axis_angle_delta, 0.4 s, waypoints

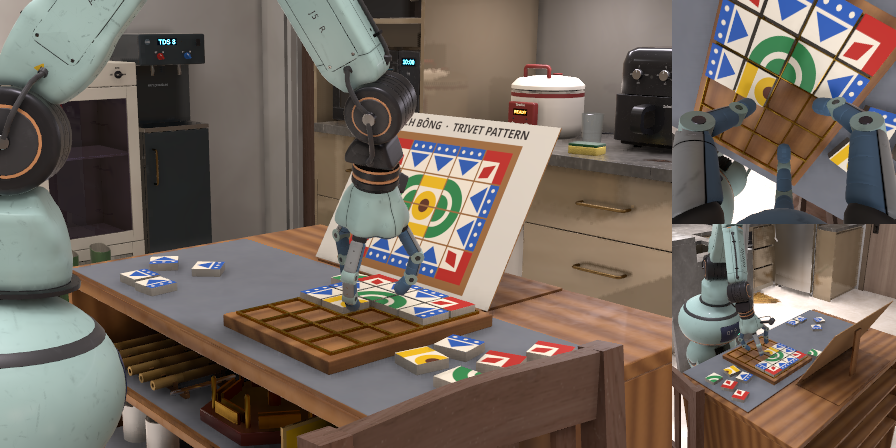R 382 -147 79, 13 24 -96, -4 -97 -25, 72, tips 0 -44 146, 39 23 147, -38 22 146. Base. Camera -385 -1038 418, 61 76 -21, 78 -63 0

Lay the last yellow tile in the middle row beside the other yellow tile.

position: -1.7 -10.6 -1.0; rotation: 0.86 0.39 -0.32 11.0; gripper: 7.3; thumb: 0.0 0.1 0.0; index: 0.0 0.0 0.0; middle: -0.1 0.0 0.0
